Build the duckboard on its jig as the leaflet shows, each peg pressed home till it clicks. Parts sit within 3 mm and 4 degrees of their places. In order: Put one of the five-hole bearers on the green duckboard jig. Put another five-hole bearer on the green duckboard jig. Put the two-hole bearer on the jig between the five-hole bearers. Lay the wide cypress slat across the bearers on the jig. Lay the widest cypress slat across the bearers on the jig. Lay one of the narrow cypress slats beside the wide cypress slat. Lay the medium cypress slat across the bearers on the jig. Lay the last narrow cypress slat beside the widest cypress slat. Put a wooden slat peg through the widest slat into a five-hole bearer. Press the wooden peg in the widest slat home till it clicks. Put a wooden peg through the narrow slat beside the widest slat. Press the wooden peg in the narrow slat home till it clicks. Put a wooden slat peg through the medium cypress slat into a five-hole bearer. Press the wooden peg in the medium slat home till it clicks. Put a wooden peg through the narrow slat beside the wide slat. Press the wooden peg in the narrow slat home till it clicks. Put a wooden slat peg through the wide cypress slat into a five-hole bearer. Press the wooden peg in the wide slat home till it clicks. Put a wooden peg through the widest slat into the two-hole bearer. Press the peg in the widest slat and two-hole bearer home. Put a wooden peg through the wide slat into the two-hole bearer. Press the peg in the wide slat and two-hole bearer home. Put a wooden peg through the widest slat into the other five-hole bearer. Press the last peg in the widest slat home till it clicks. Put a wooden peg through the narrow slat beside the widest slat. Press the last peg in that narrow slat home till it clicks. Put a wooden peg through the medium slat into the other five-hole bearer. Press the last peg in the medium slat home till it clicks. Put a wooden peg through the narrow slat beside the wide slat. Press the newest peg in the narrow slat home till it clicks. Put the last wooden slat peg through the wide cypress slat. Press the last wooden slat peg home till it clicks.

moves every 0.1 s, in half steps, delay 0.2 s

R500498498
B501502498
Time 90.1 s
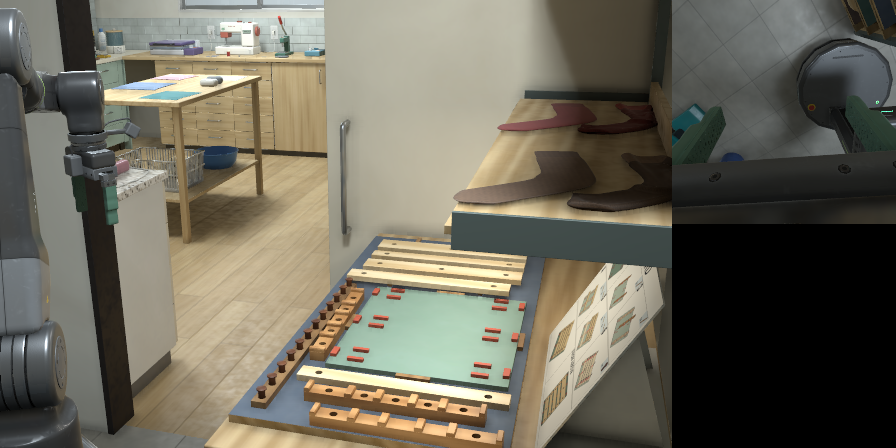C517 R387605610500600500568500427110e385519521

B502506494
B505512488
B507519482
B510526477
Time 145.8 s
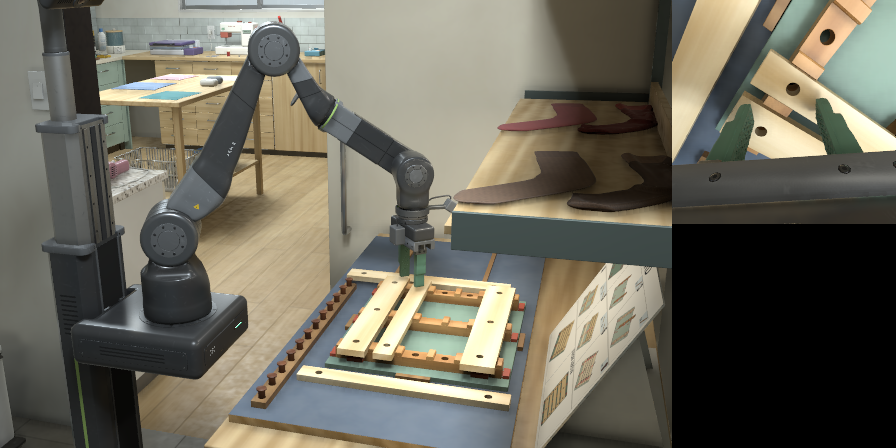C517 R540652642500600500524500403056e471533651

R507502568502564498500
R506508550502546498500
R503516529500526500500
R500518510500512500500
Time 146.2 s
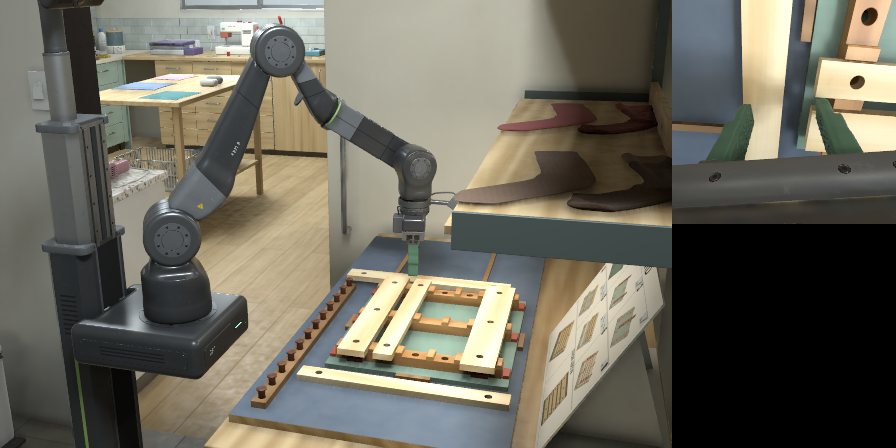C517 R542653658500600500476500403056e472534658

R498514502
R496506497
hold
hold
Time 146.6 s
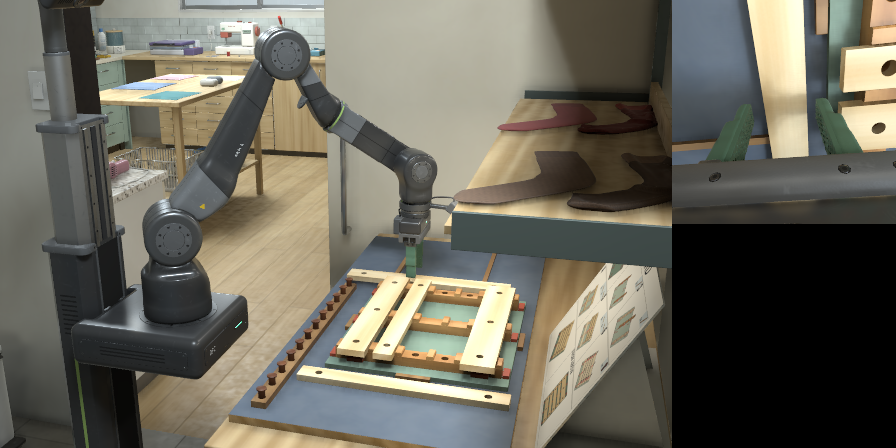C517 R543656660500600500468500405056e474536659

hold
hold
hold
R496498497
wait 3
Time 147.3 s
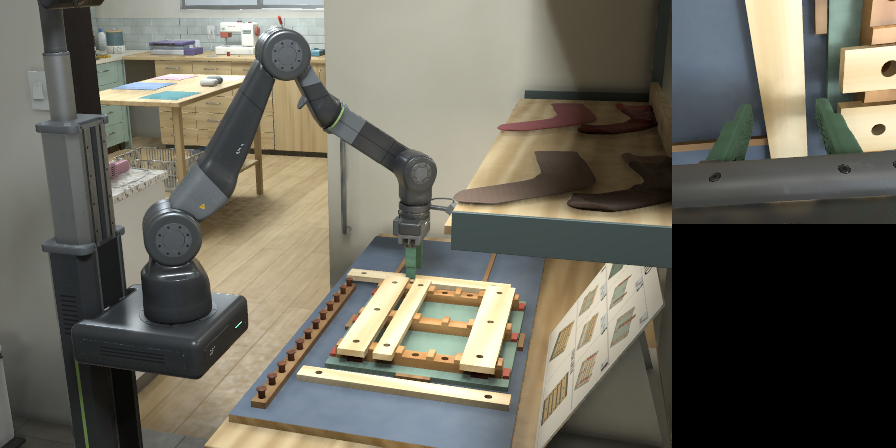C517 R543656660500600500468500405056e474535659

R498512500
R498526500
R498526500
R498516500500500500460
R498506500500500500460
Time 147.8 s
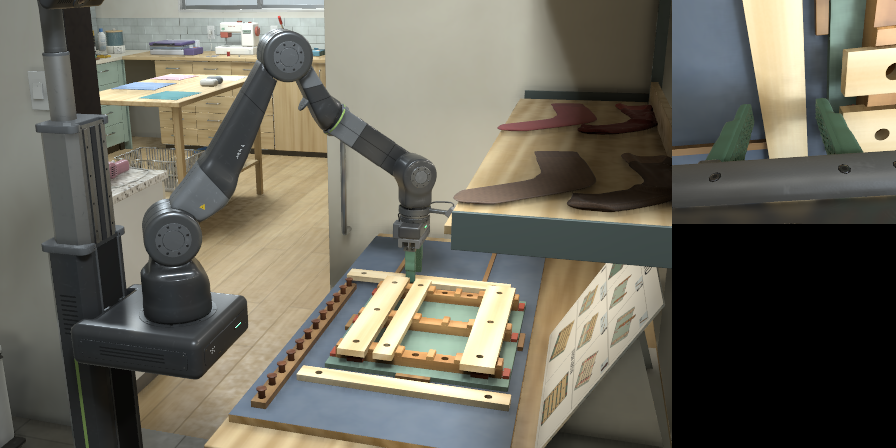C517 R543660660500600500468500405056e477537660

R498500498500500500460
R498498498500500498460
R498496500500500498490
R498484500500500500490
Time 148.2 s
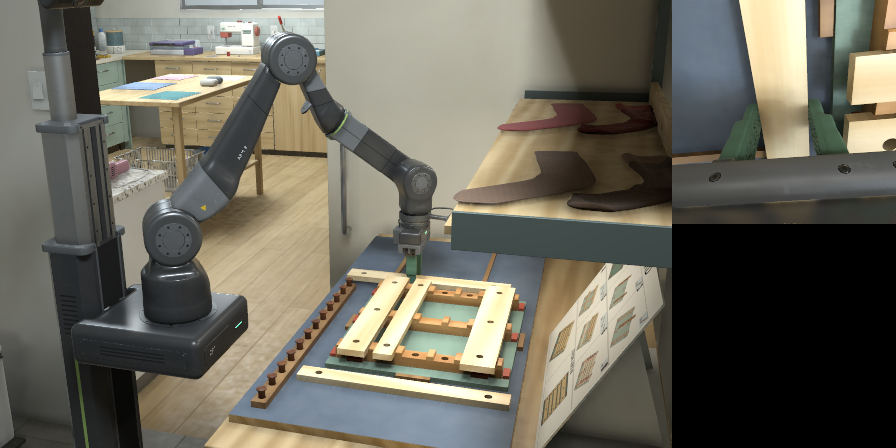C517 R543662660500600500468500405041e477538660

R498470500500500500490
R498454498
R497448493500504500500
R500462474500520500500
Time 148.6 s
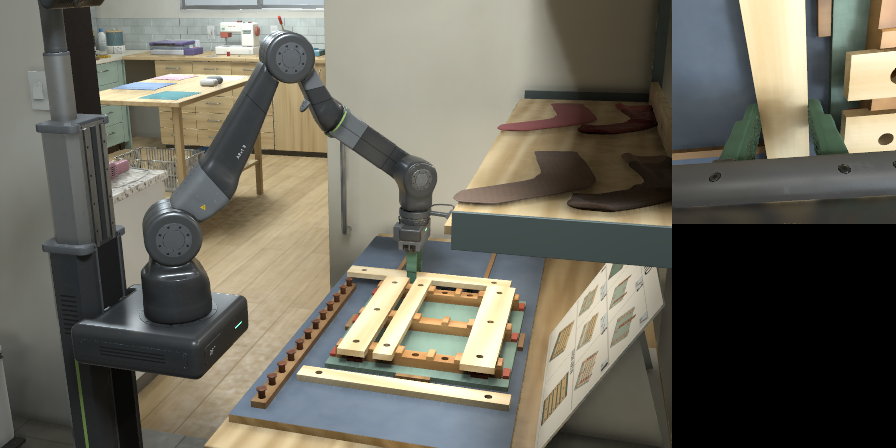C517 R543658660500600500468500405041e474535659

R501482454500538500500
R503494434500554500500
R504496424500562500500
R505498418500566498500
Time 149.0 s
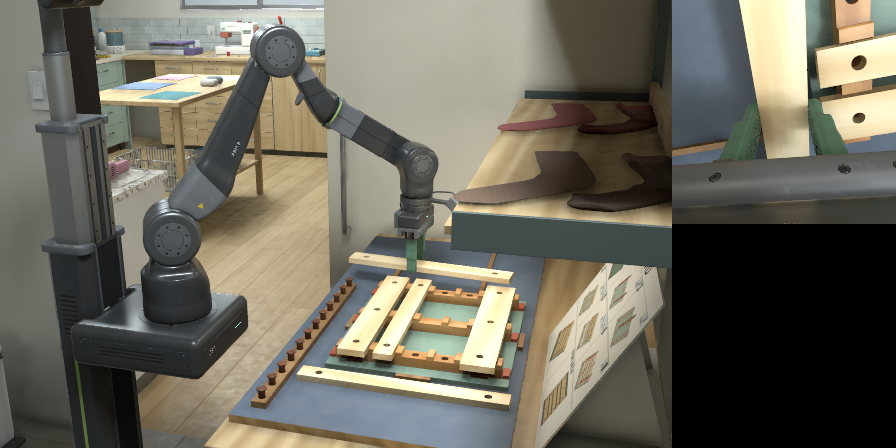C517 R543651653500600500450500413041e472534654

R506498416500568498500
R506498416500568500500
R505498418498568500500
R505500418498568500500
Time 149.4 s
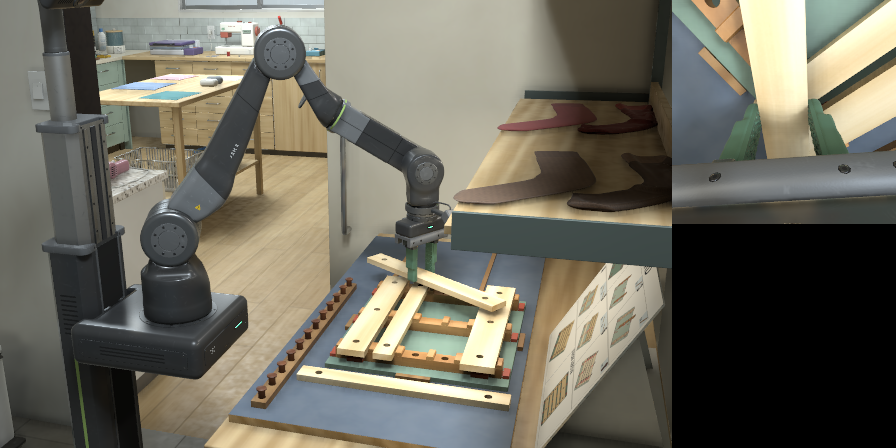C517 R545651635500600501414500449041e474534646

R505498418500568500500
R505498418500568500500
R504498424498564500500
R503500442498550500500
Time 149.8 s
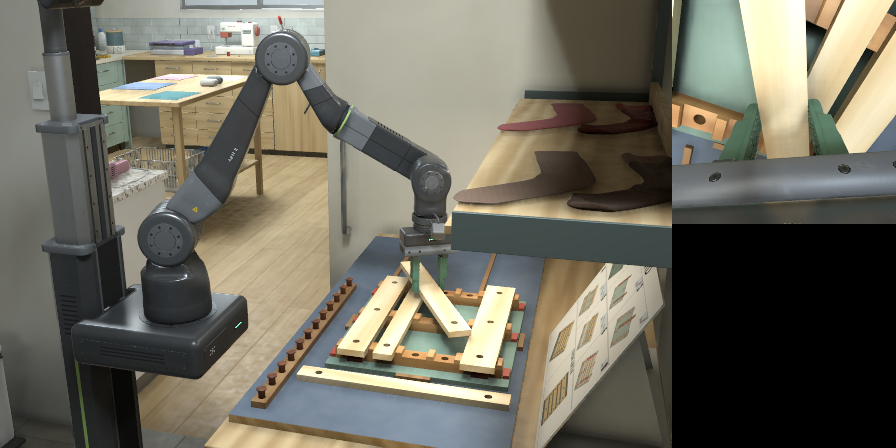C517 R546651617500600501400500498041e477536638

R500502462500532500500
R499500482500516500500
R499498494
hold
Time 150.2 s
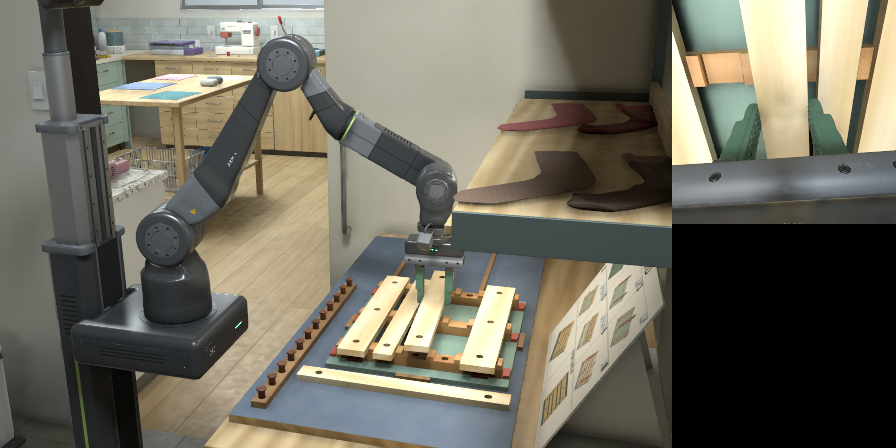C517 R547652606500600500405500530041e478538633

hold
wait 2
R498500502
R497500504
hold
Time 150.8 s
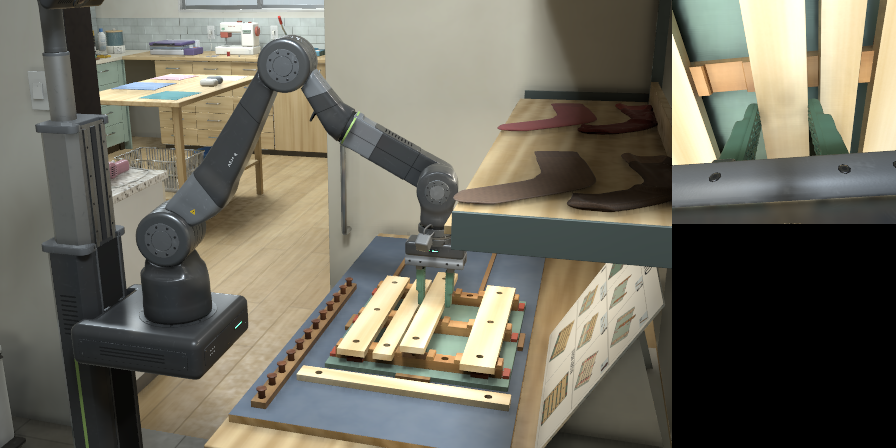C517 R547652606500600500405500531041e478538633

hold
hold
R498512500
R498526500
R498526500
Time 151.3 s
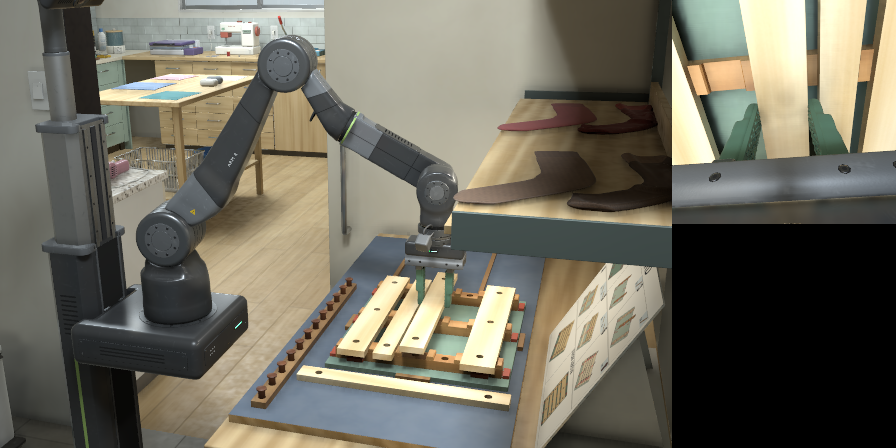C517 R547652606500600500405500531041e479538633

R498514500
R498504500
hold
hold
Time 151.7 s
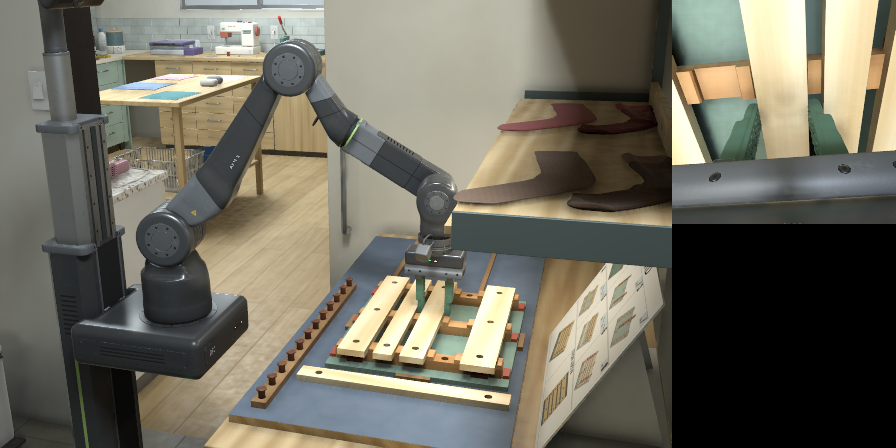C517 R547657606500600500405500531041e481539633

R500502500500500498510
R500502500500500498505
hold
R498500500500500500500
hold
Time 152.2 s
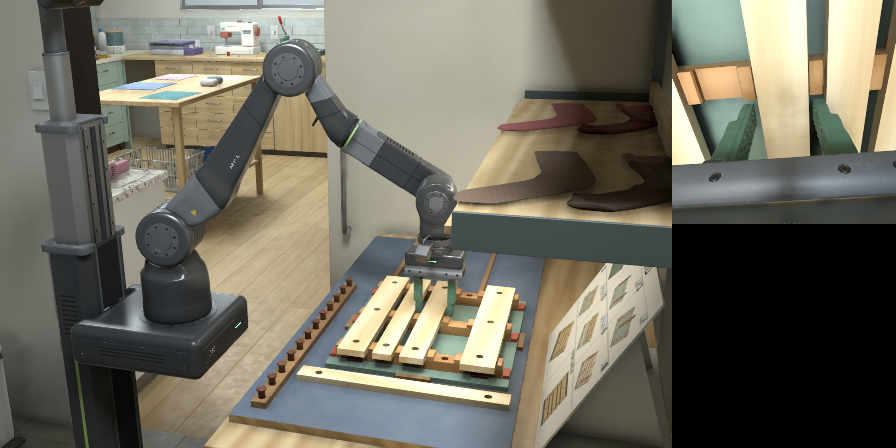C517 R548657606500600500405500531046e481540633

hold
R498490502
R498478502
R498472500
R497476495500496500500
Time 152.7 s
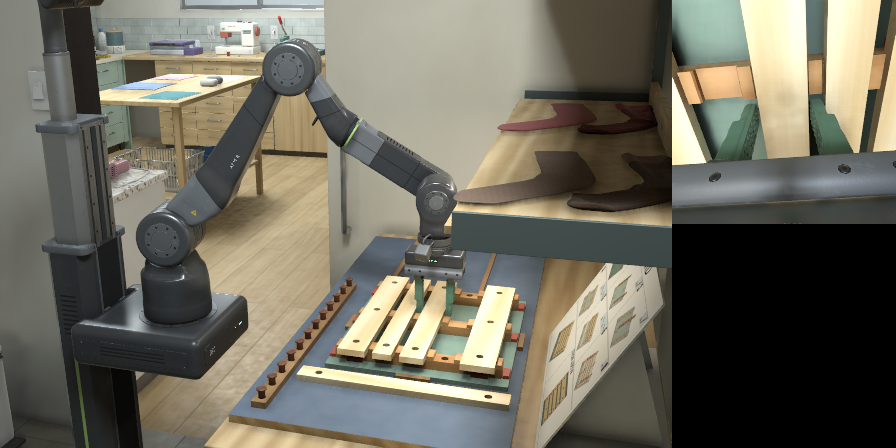C517 R547655606500600500405500531046e480539633

R487486478500484500503
R475494451500464500500
R463498429500446500500
R455498414500434500500
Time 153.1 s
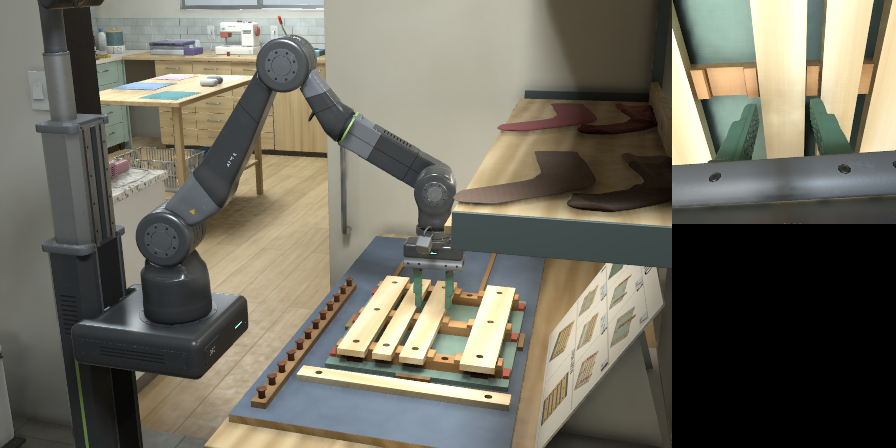C517 R545652601500600500402500518046e477537631

R450498407500428500500
R451500405500426500500
R450500407498426500500
R450498407498426500500
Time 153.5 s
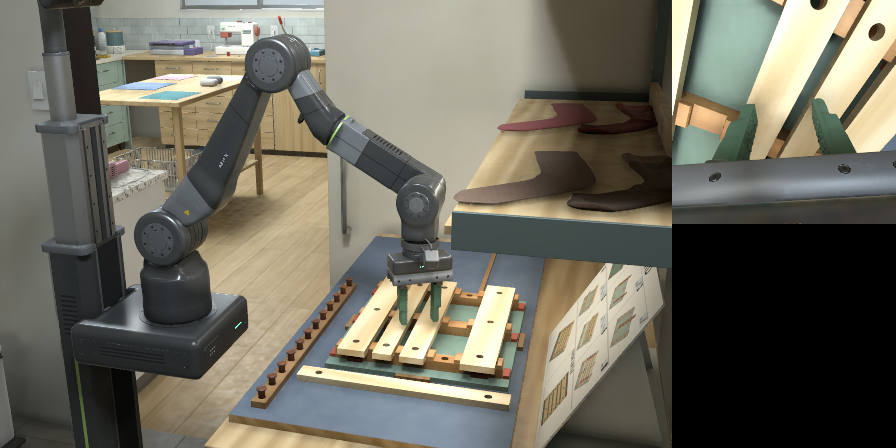C517 R535652582500600501406501467049e473536621

R450498407500426500500
R453500405500426502500
R456500412498430500500
R460502423498436500500
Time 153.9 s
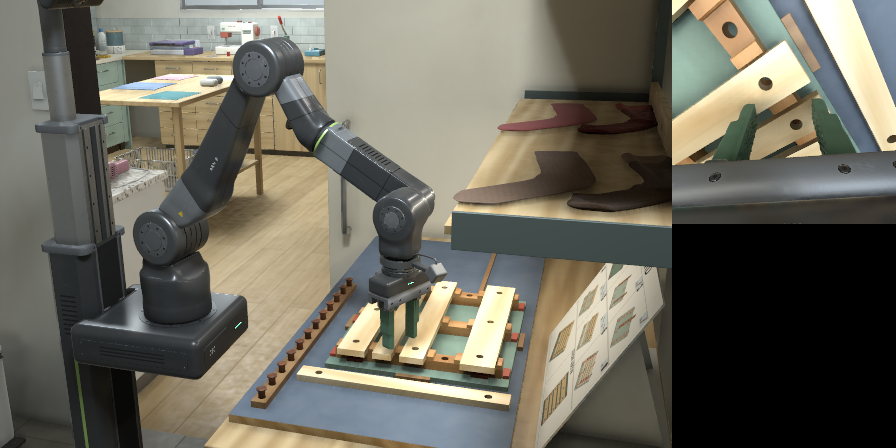C517 R525652561500600501437501422049e470538611

R469510444498454500500
R484522471498476500500
R493526491500490500500
R498522500
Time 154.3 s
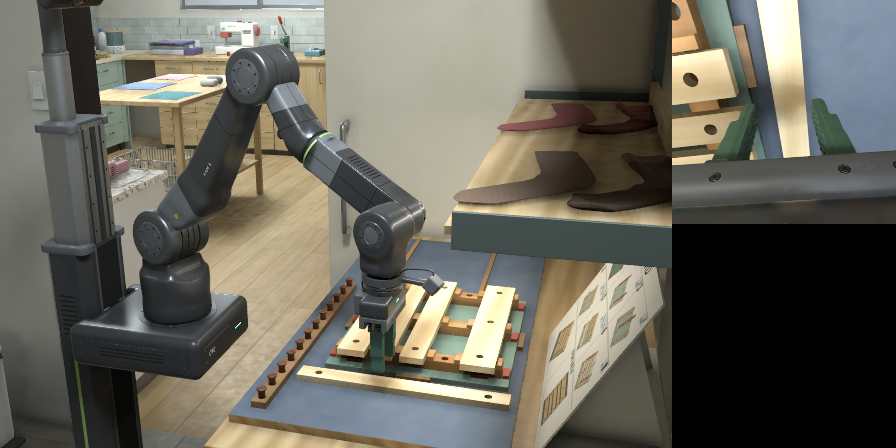C517 R518655548500600500467500406049e469540604

R500514502
R499504504
hold
hold
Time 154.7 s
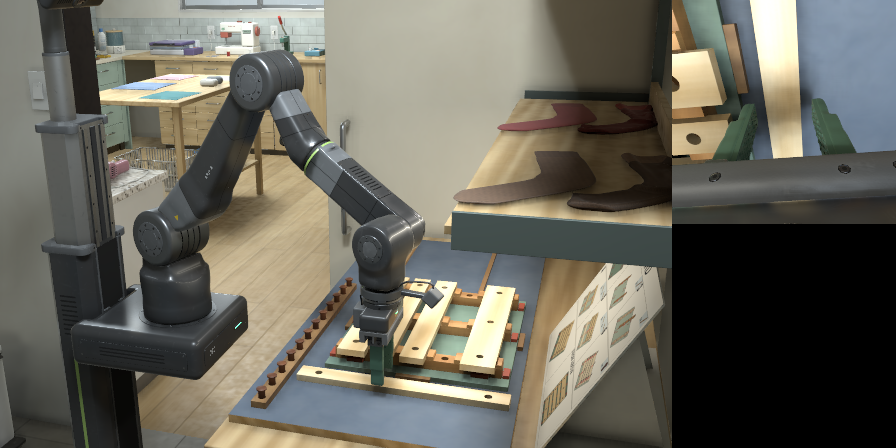C517 R518658548500600501468501405049e471541602

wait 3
R500498502
hold
hold
R497512504
R497526504
R500526502
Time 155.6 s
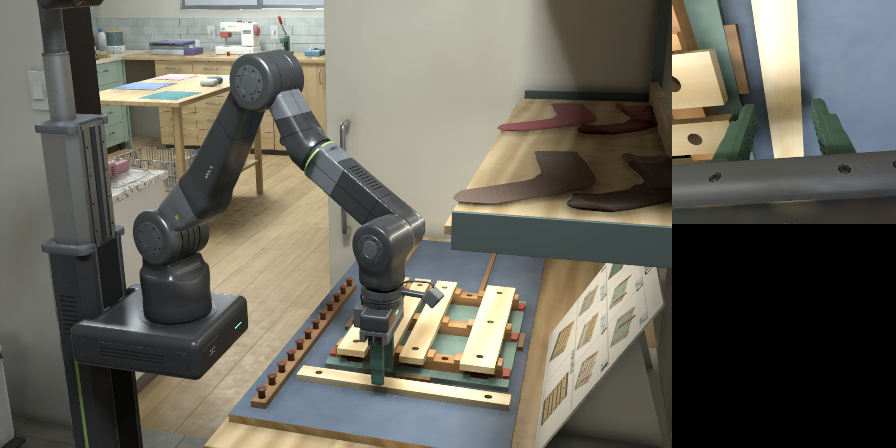C517 R518659548500600501468501405049e471542602

R498518502498500500460
R498508502498500500460
R498500502500500500460
R500498502
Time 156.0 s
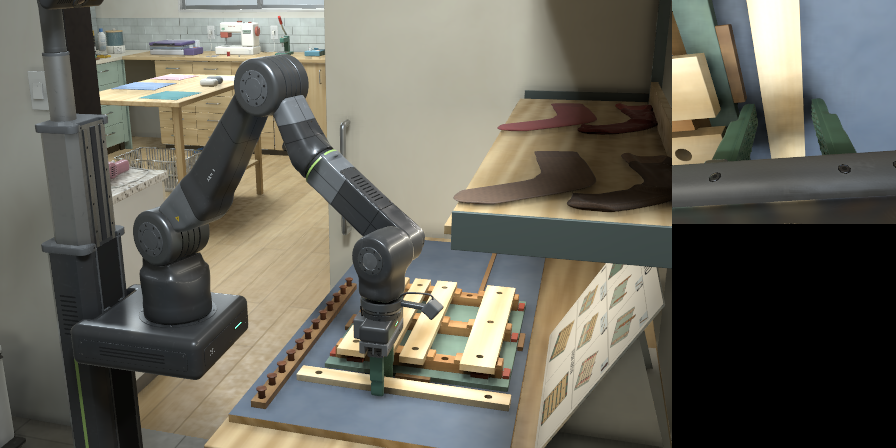C517 R518664548500600500468500405049e473543601

R500498502500500500460
hold
R498496502
R498484502
R498466502
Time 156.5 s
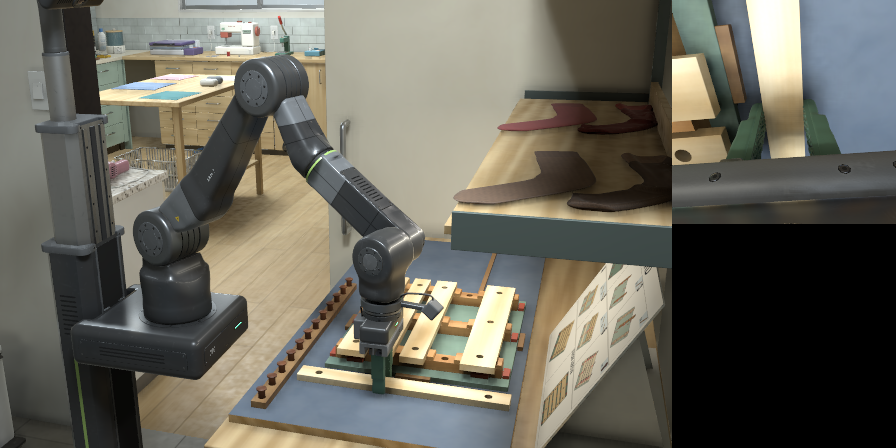C517 R518664548500600500468500405033e473544601

R500448502
R501442504500502500500
R510456516500512500500
R523478532500526500500
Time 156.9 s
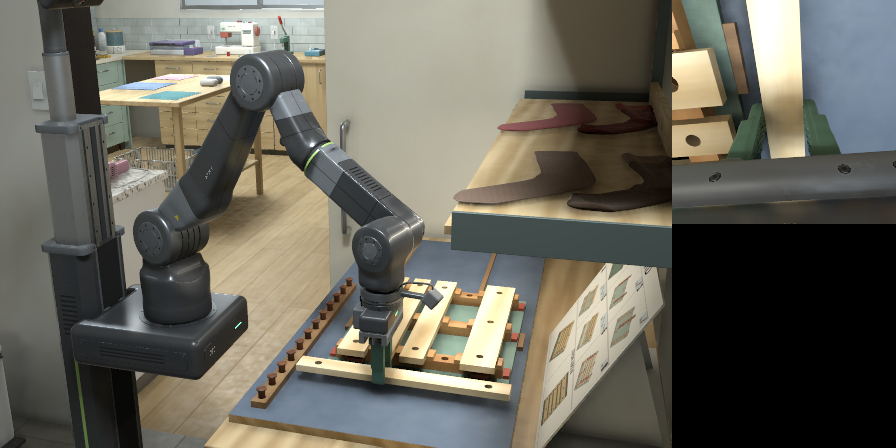C517 R518656548500600500468500405033e469540604

R541490557500546500500
R556496578500562500500
R562498589500568500500
R564500590500570500500
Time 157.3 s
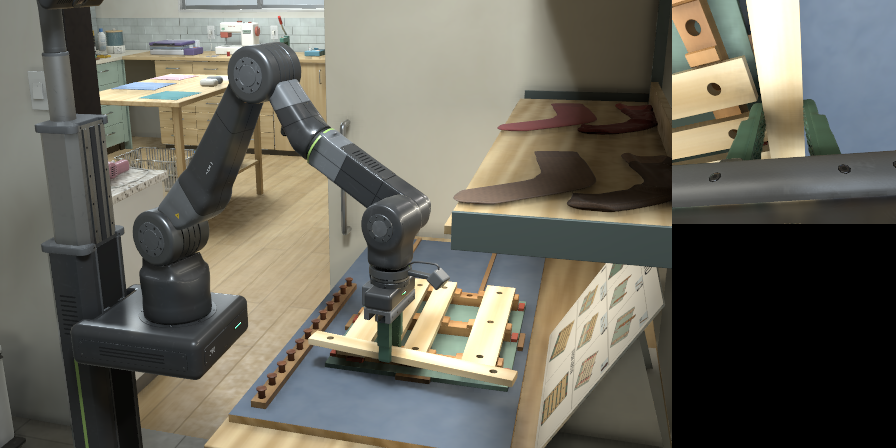C517 R525651557500600500445500417033e471538611

R565498588500572498500
R565498588500572498500
R565498588500572498500
R565498588500572500500
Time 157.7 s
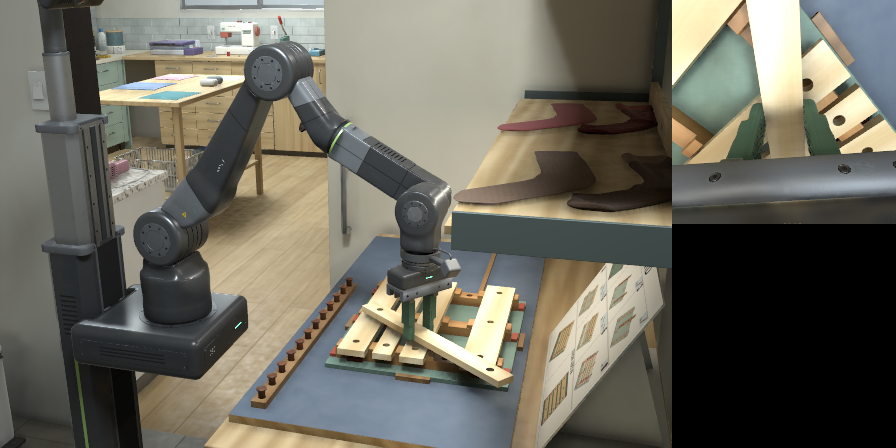C517 R539651576500600500410500456033e477540620

R565498588500572500500
R561500583500568498500
R546500566500554498500
R529500543502538498500
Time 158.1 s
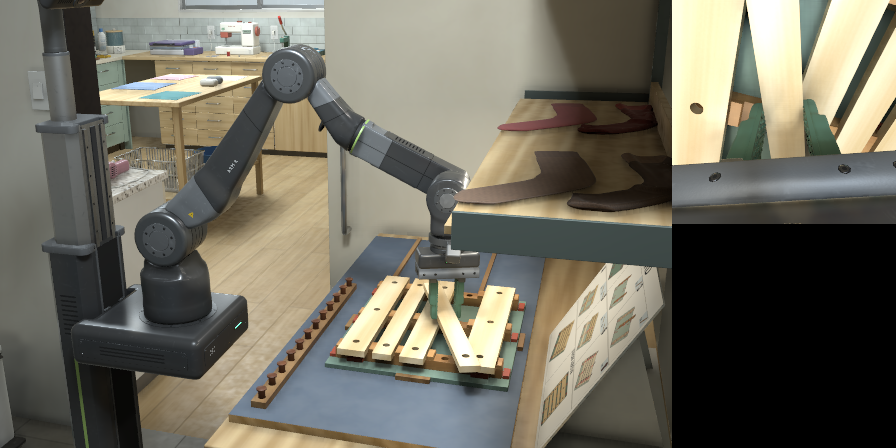C517 R554651595499600499400499508033e484543629

R515500521502520498500
hold
hold
hold
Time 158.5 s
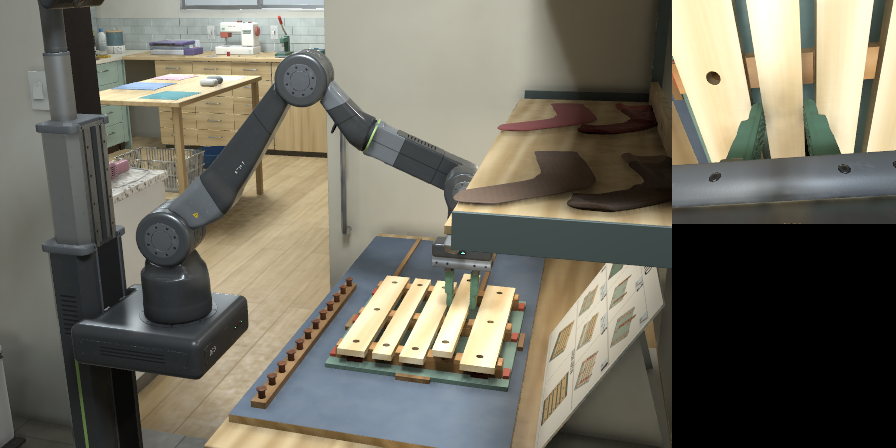C517 R560652603500600500405500531033e486544631

hold
hold
R496498497
hold
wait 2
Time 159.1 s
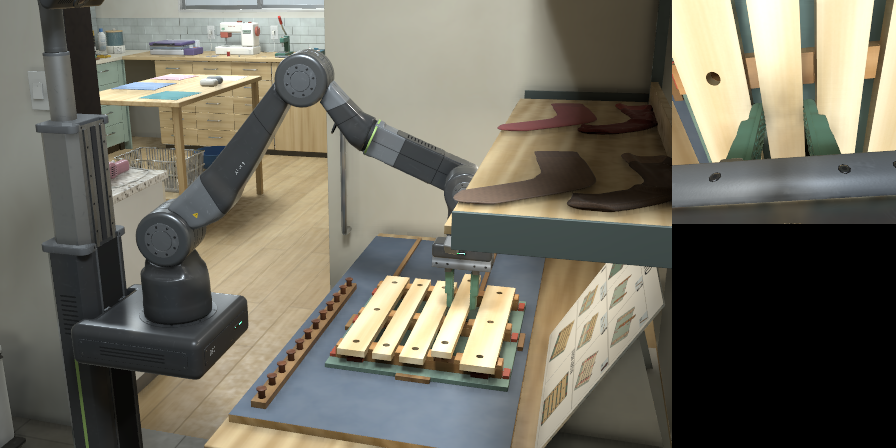C517 R560652603500600501405500531033e486544631

R498504500498500500500
R498512502
R500518502
R500518500
R498514500
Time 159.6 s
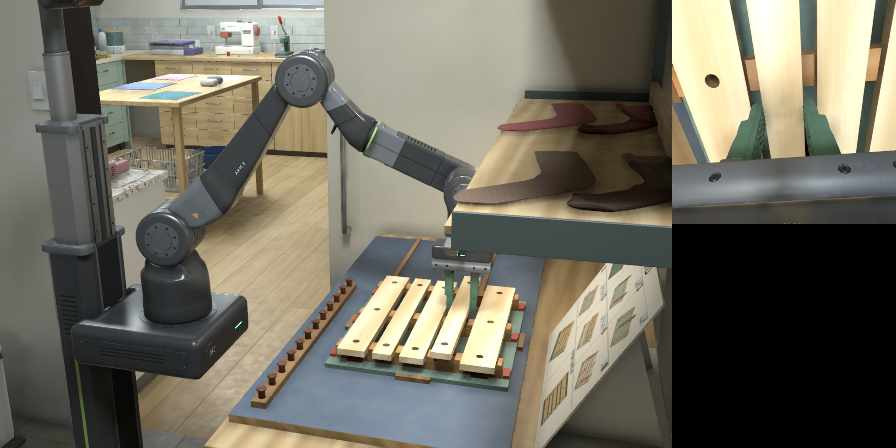C517 R560654603500600500405500531033e487545631

R498510500
hold
hold
R498500500500500500510
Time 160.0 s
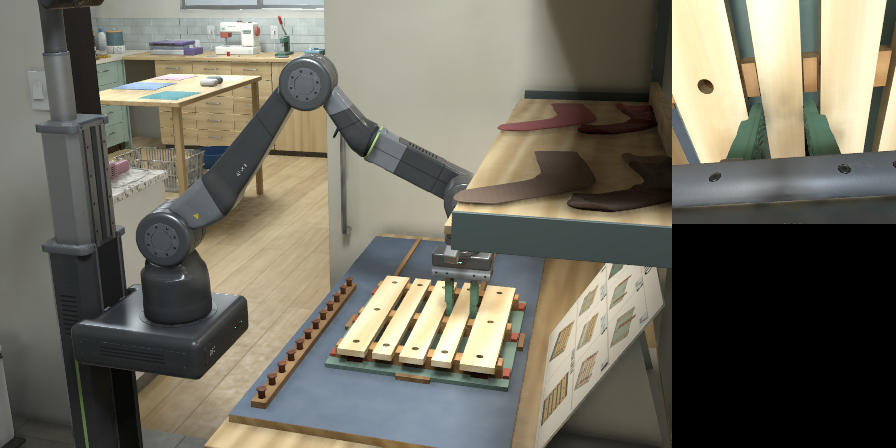C517 R560657603500600500405500531033e488546631

R498500500500500500505
hold
hold
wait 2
R498496502
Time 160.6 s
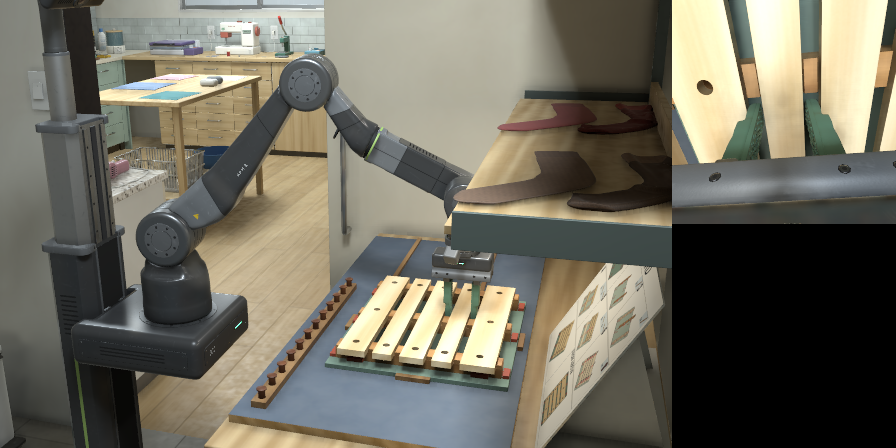C517 R560657602500600500405500531038e488546631

R498486502
R498476500
R496474499500498500500
R490480498500494500489
R464488494498480502500
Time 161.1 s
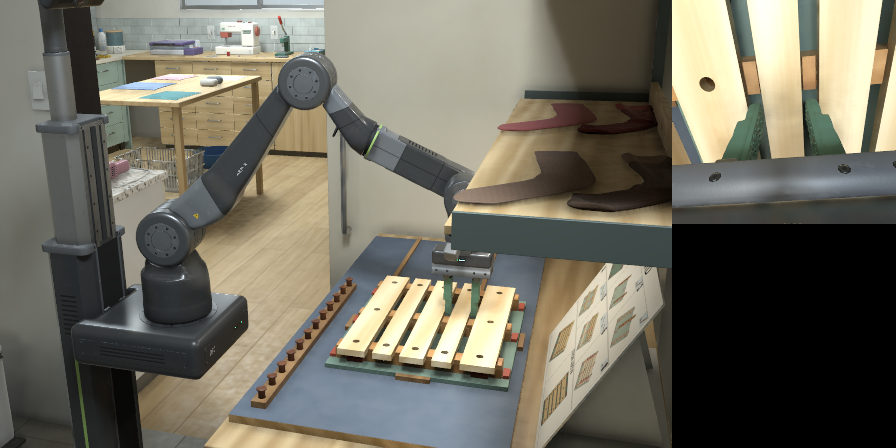C517 R560654603500600500405500531038e487545631

R435494489494462501500
R408496483490446500500
R392498480490436500500
R386500479488432500500
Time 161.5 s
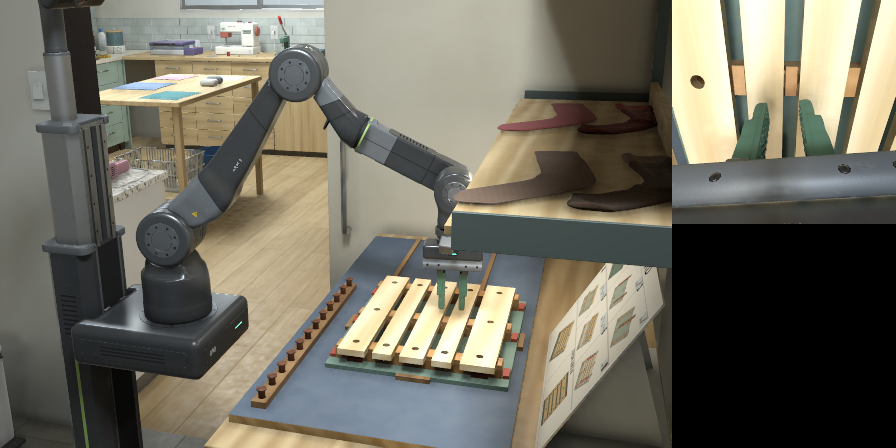C517 R550652601500600497401500511027e478538632

R386500479488432498500
R386498481488432496500
R386498481491432494500
R387498482491432494500
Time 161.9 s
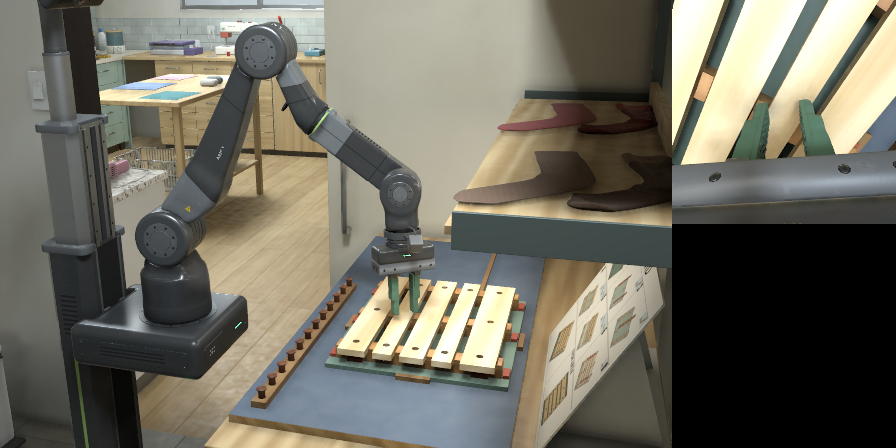C517 R526652597505599489408500461027e462528633

R389498482491432494500
R389502484491432492500
R395508485493434491500
R419510489495448493500
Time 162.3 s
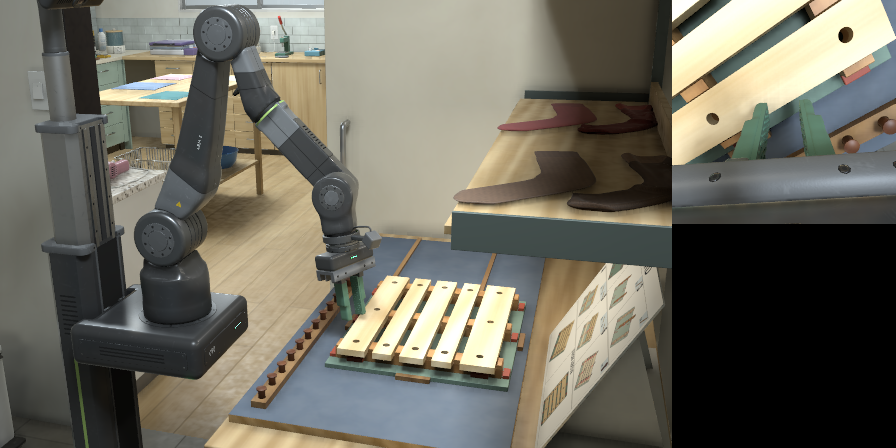C517 R502652593516598488439500421027e444521633

R448510494496466497500
R476506498498482500500
hold
hold
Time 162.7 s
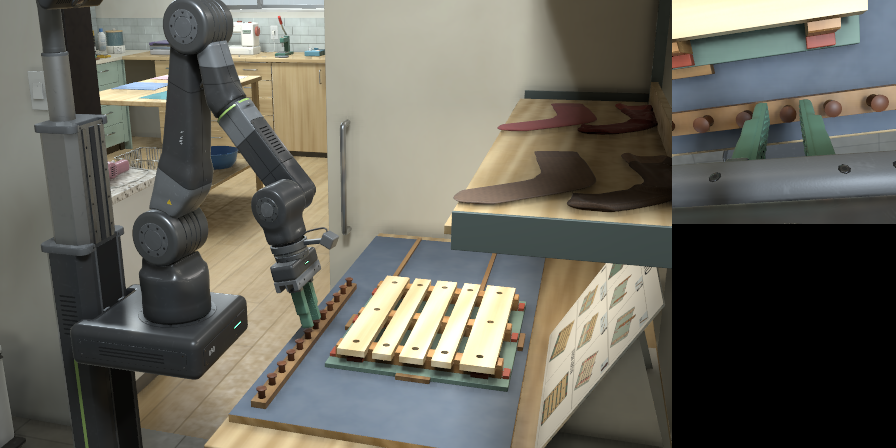C517 R486654591525597492468500405027e437519632

R500500500
R498502500
R498512500
R500520500
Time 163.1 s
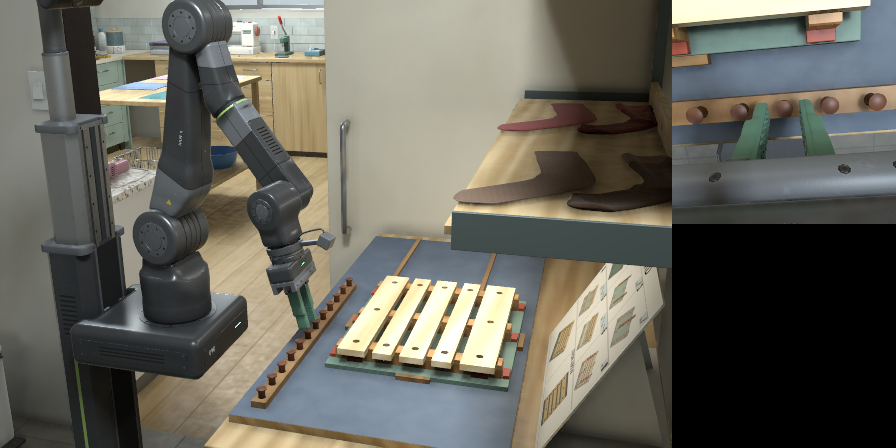C517 R486654591525597492469500405027e437519631

R502520500
R500514502
hold
R500502500
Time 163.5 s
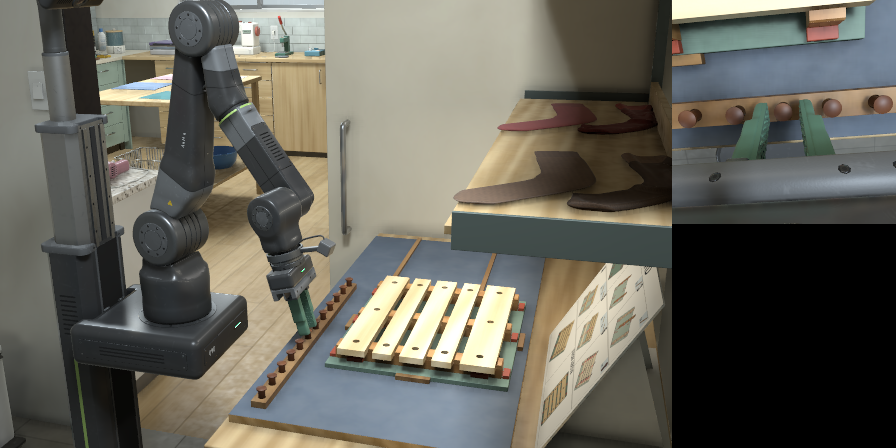C517 R486658591524597492469500405027e442521629

R500500500
R500500500500500500473
hold
hold
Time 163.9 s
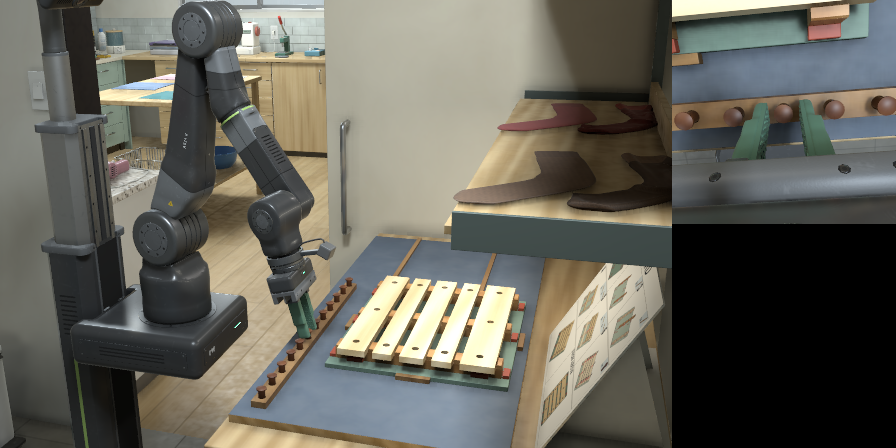C517 R486659591524597492469500405027e442521629

hold
hold
hold
R498490502
R498476502
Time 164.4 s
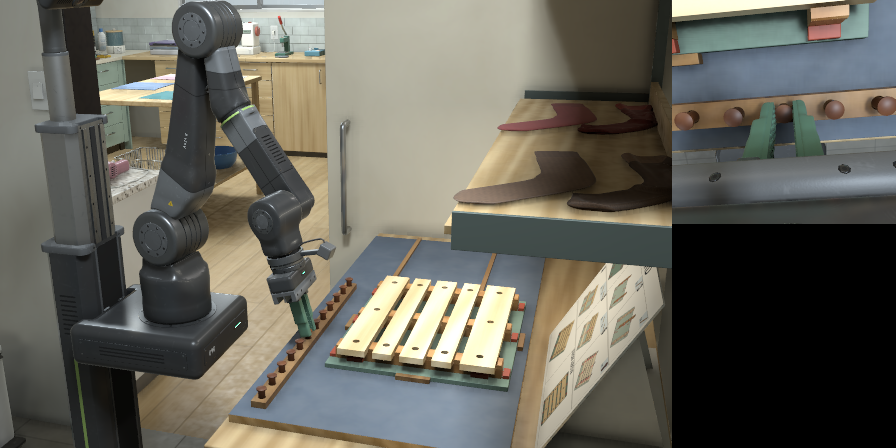C517 R486659591524597492469500405015e442521629

R509458495
R526446488
R553452476
R579472464
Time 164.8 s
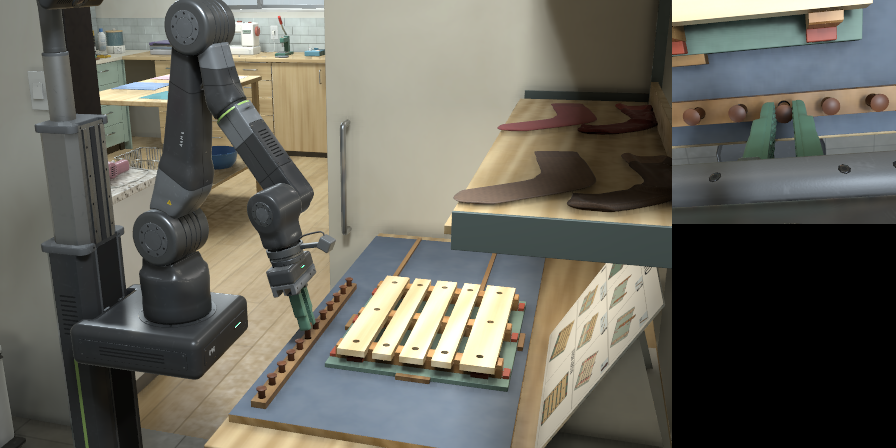C517 R488652590525597492469500405015e436519632

R596490457
R603498454
R601498454
R598498455
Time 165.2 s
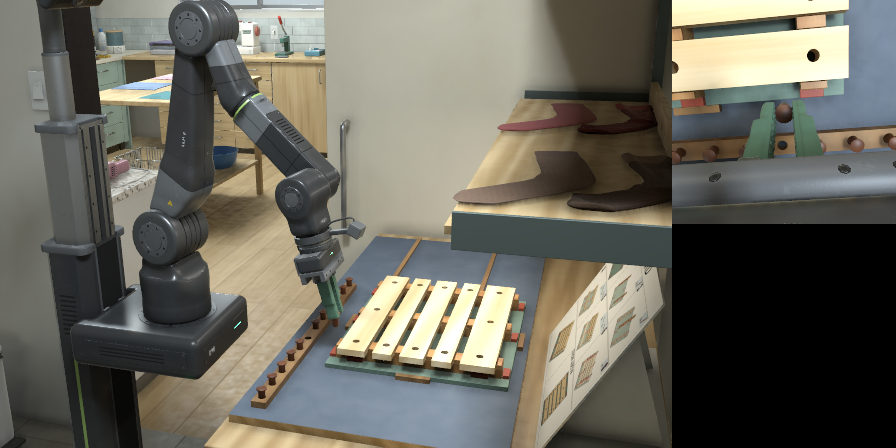C517 R505647582524597492469500405015e447522627

R598498455
R601500454
R601500454
R598498455
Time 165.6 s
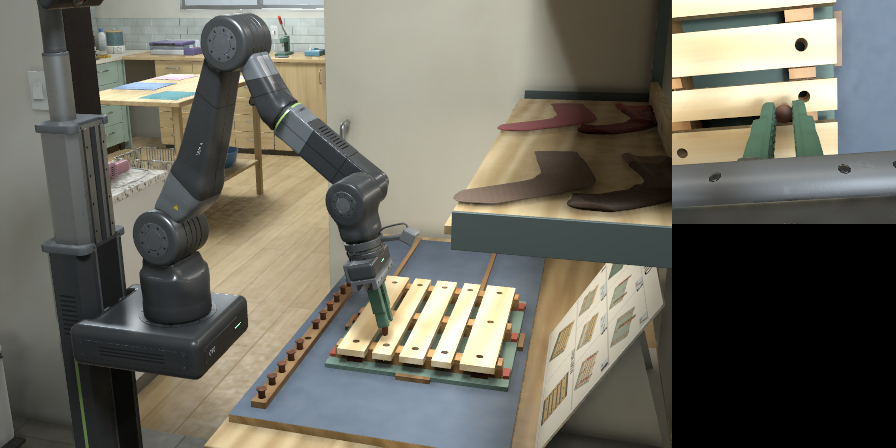C517 R527647572524597492469500405015e461530620

R598498455
R596498455
R583500461
R561502471
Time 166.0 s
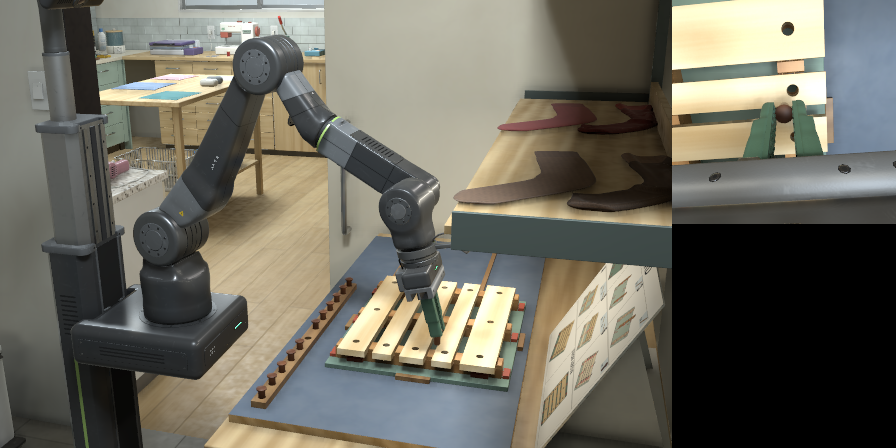C517 R549647561524597492469500405015e476541613

R535500483
R513498494
hold
hold
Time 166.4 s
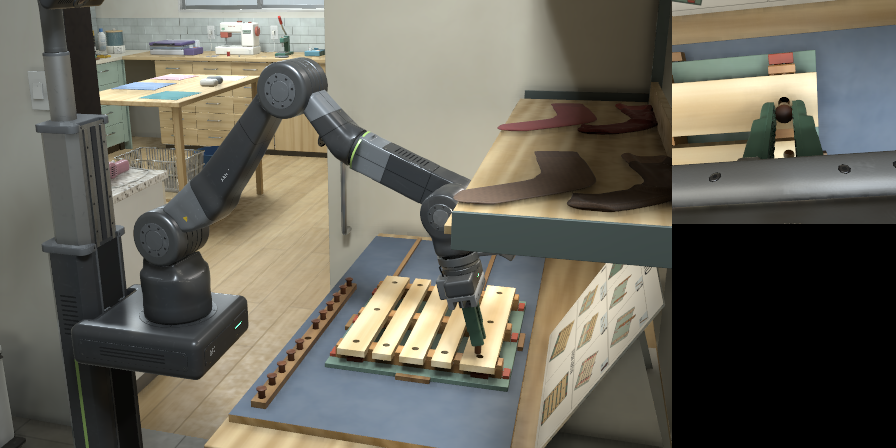C517 R561647556524597492469500405015e482546610

hold
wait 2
R499498504
hold
hold
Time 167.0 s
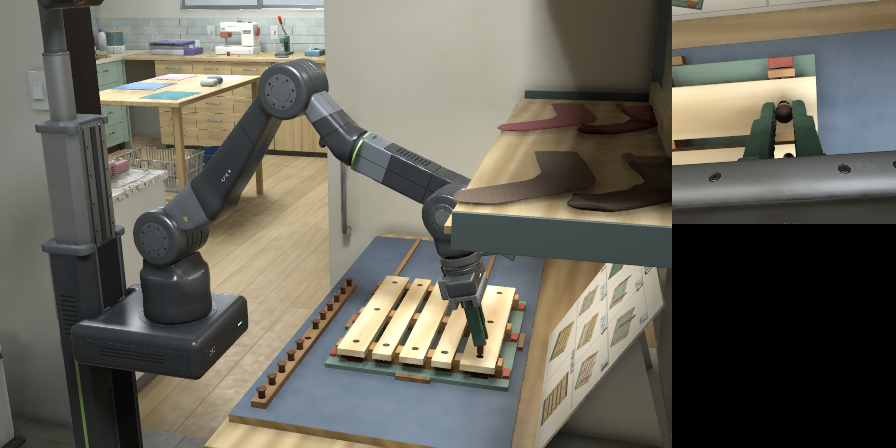C517 R561647556524597492469500405015e482546610

hold
R498504500
R498508500
R498514500
R498516502
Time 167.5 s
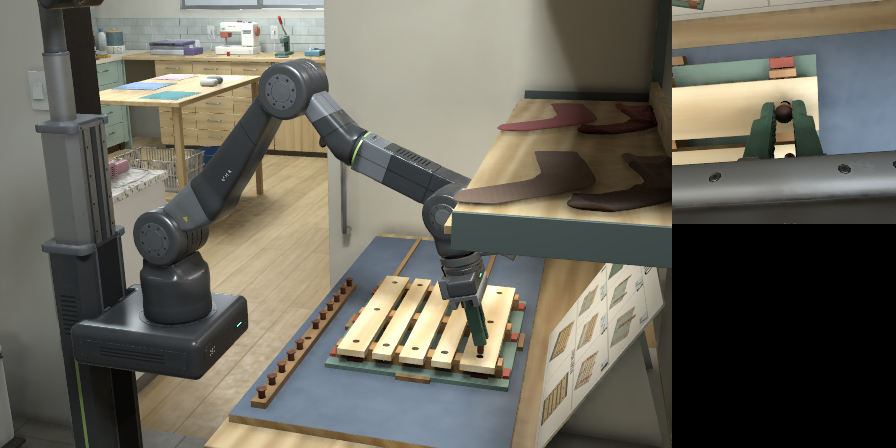C517 R561648556524597492469500405015e482547610

R498516502
R498514502
R498512502
R498514502
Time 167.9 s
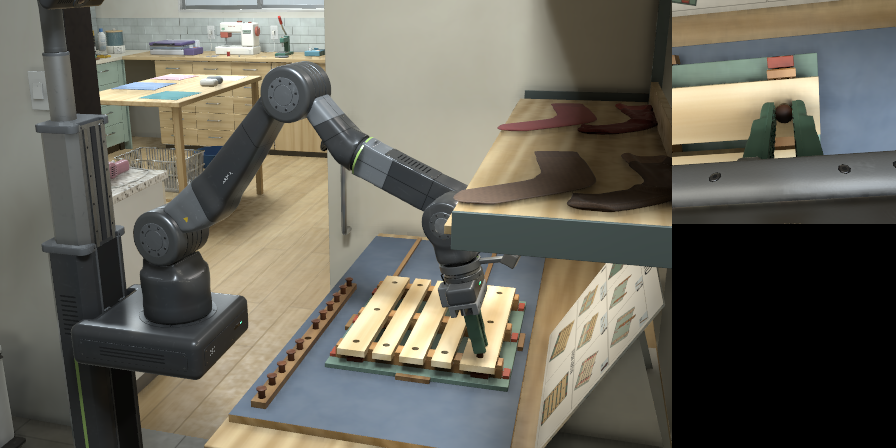C517 R561651556525597492469500405015e483548610

hold
hold
hold
R498502502500500500510
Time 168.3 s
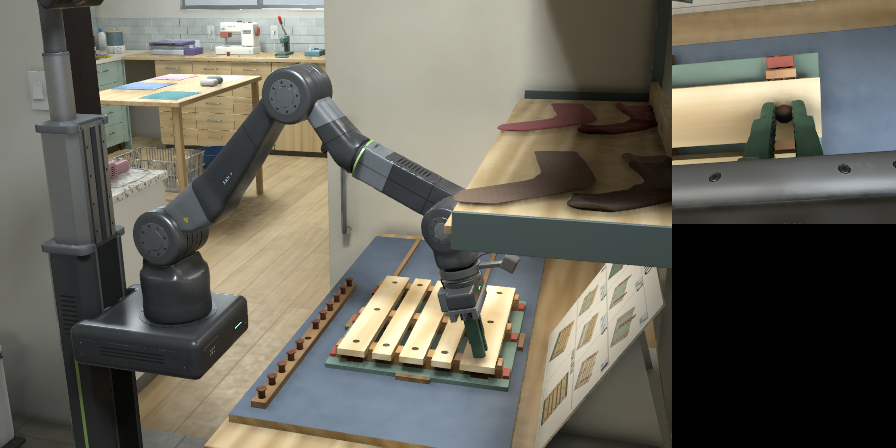C517 R561653556525597492469500405015e483548610

hold
hold
hold
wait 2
R498490502503500507500
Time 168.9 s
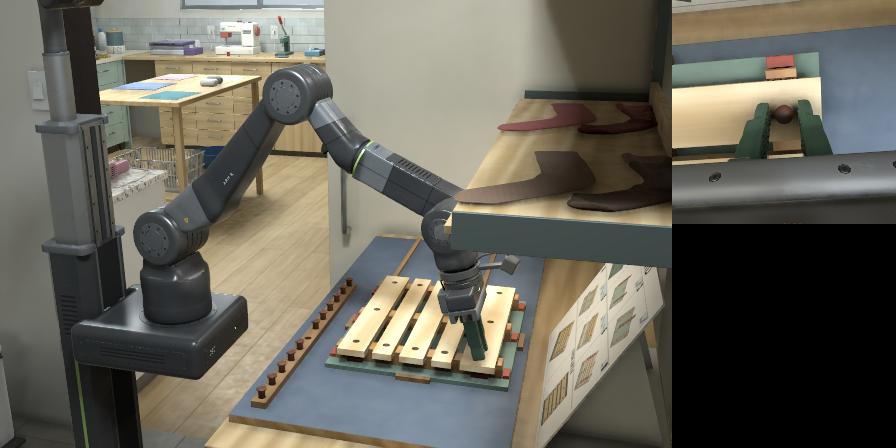C517 R561654556525597492469500405025e484549609

R498480502507500521500
R498478502509500530500
R497486504511500532500
R498492502508500526500
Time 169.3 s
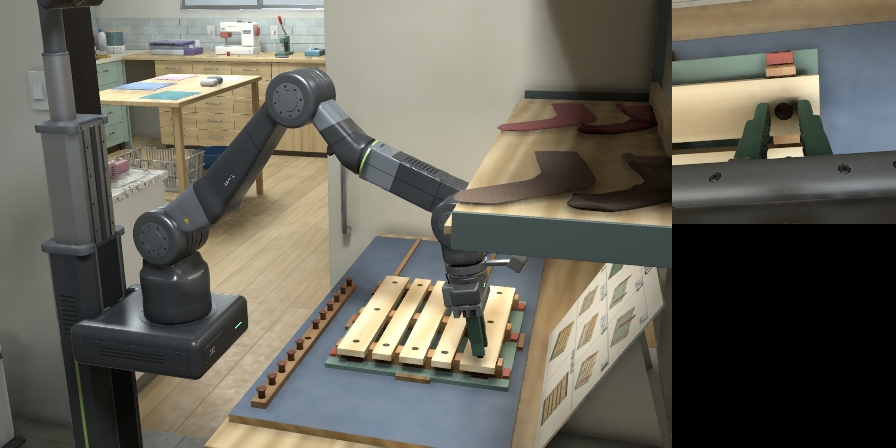C517 R561650556512599496469500405025e487552609

R498498502504500513500
R498498502
hold
R500498502500500500475
